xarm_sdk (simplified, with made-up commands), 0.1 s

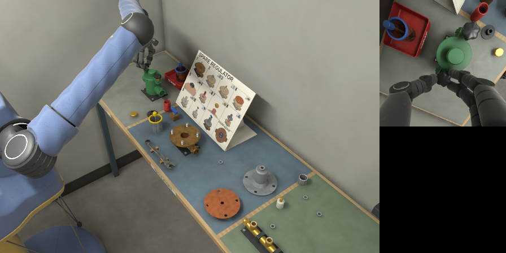R 863 126 153, 0 0 -100, -97 -22 0, 21, tips 0 -22 176, 15 22 177, -15 20 177. Base. Camera -139 -1196 1233, 51 52 -68, 70 -72 -2
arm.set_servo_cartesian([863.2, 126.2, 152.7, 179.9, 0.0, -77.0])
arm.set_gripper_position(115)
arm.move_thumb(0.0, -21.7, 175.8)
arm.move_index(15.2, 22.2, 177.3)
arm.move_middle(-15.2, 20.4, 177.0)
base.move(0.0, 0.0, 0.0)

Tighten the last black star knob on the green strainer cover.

arm.set_servo_cartesian([862.7, 126.3, 153.4, 179.8, 0.1, -102.5])
arm.set_gripper_position(31)
arm.move_thumb(0.0, 18.7, 152.1)
arm.move_index(15.2, -8.9, 162.6)
arm.move_middle(-15.2, -9.4, 163.2)
